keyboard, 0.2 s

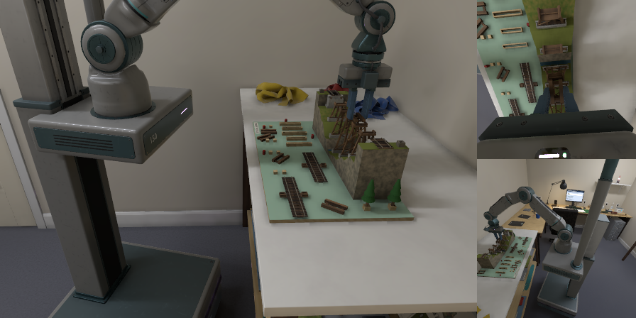R 298 294 792, 0 100 0, 100 0 3, 25. Base. Camera 440, 0 47 88, 100 0 0

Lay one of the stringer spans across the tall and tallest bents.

> f4 x6
